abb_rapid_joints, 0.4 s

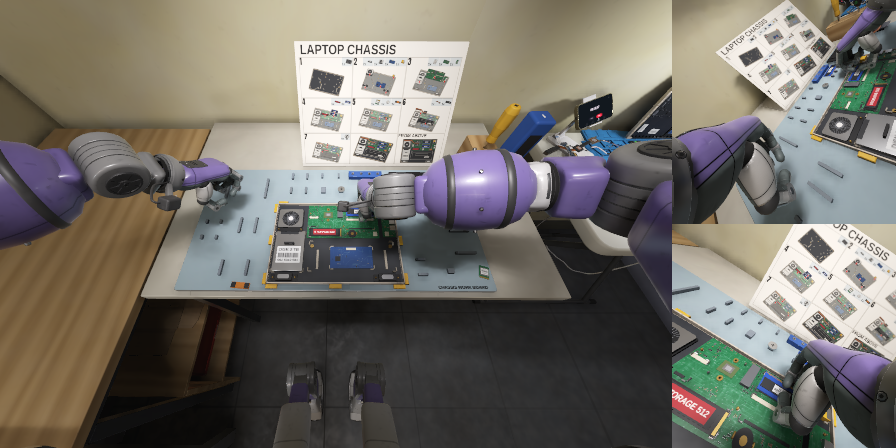R joints 99 37 -105 113 27 -67 97, 482 -65 18, -3 8 -100, 100 0 -3, 1, tips 18 35 107, 19 58 108, 7 43 74, -10 40 66. L joints 92 74 -86 116 61 -39 22, 473 250 84, 0 0 -100, -87 50 0, 5, tips 18 -32 106, 18 -62 108, 7 -43 74, -10 -40 66. Torso joints 408. Base. Head 0 60. Camera 161 0 511, 50 0 -87, 0 -100 0
T_ROB_R: MoveAbsJ [98.6,37.3,-105.2,112.5,26.6,-66.8,96.7], vmax, fine, tool0;
T_ROB_R: g_MoveTo 0.6;
T_ROB_R: Set_thumb [17.7,34.9,106.7];
T_ROB_R: Set_index [18.6,58.0,108.1];
T_ROB_R: Set_middle [6.6,43.1,74.2];
T_ROB_R: Set_ring [-10.0,40.0,66.1];
T_ROB_L: MoveAbsJ [92.1,74.4,-85.9,116.3,60.7,-39.0,21.6], vmax, fine, tool0;
T_ROB_L: g_MoveTo 5.2;
T_ROB_L: Set_thumb [17.7,-32.3,106.2];
T_ROB_L: Set_index [18.3,-61.8,107.7];
T_ROB_L: Set_middle [6.6,-43.2,74.1];
T_ROB_L: Set_ring [-9.7,-40.1,65.8];
Set_torso [408.1];
Set_base [0.0,0.0,0.0];
Set_head [0.0,60.0];

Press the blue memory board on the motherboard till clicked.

T_ROB_R: MoveAbsJ [100.0,34.4,-107.6,112.5,25.4,-71.9,97.5], vmax, fine, tool0;
T_ROB_R: g_MoveTo 0.4;
T_ROB_R: Set_thumb [17.6,38.0,104.7];
T_ROB_R: Set_index [19.4,52.1,106.3];
T_ROB_R: Set_middle [6.7,43.1,73.2];
T_ROB_R: Set_ring [-10.0,40.1,65.0];
T_ROB_L: MoveAbsJ [92.2,74.5,-85.9,116.4,60.8,-39.1,21.6], vmax, fine, tool0;
T_ROB_L: g_MoveTo 5.0;
T_ROB_L: Set_thumb [17.7,-32.1,106.3];
T_ROB_L: Set_index [18.3,-61.7,107.7];
T_ROB_L: Set_middle [6.6,-43.3,74.3];
T_ROB_L: Set_ring [-9.7,-39.4,65.2];
Set_base [-0.1,0.0,0.0];
Set_head [-0.1,60.0];
